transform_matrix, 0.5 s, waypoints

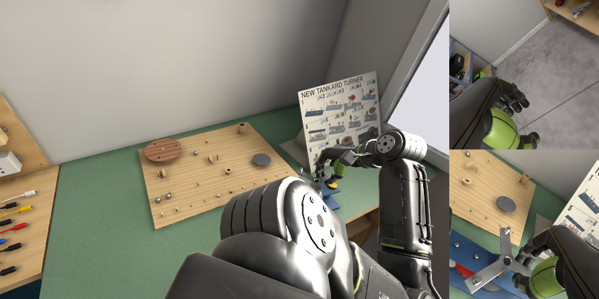R -78 -590 120, 8 4 -100, 61 -79 2, 13, tips 15 33 124, 23 61 125, 7 61 125, -10 42 56, -22 42 51. L 221 533 284, 1 0 -100, -71 -71 -1, 41, tips 15 -19 124, 21 -75 125, 4 -75 125, -13 -75 121, -28 -76 109. Base. Head -70 40. Camera 46 -79 594, 26 -72 -64, -94 -34 0
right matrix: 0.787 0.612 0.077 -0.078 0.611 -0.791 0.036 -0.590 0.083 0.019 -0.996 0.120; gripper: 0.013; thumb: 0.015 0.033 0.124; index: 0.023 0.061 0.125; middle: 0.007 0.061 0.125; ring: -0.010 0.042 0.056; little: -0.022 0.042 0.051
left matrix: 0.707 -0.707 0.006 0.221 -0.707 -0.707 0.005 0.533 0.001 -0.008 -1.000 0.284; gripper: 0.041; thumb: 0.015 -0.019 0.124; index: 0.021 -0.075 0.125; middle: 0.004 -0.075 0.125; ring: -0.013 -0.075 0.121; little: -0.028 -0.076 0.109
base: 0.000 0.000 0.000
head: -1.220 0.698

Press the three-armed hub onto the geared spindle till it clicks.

right matrix: 0.789 0.609 0.084 -0.079 0.608 -0.793 0.040 -0.590 0.091 0.020 -0.996 0.107; gripper: 0.000; thumb: 0.017 0.051 0.117; index: 0.022 0.051 0.122; middle: 0.006 0.053 0.121; ring: -0.011 0.042 0.057; little: -0.021 0.042 0.051
left matrix: 0.707 -0.707 0.005 0.221 -0.707 -0.707 0.006 0.533 0.000 -0.008 -1.000 0.284; gripper: 0.040; ring: -0.012 -0.075 0.121; little: -0.028 -0.077 0.109
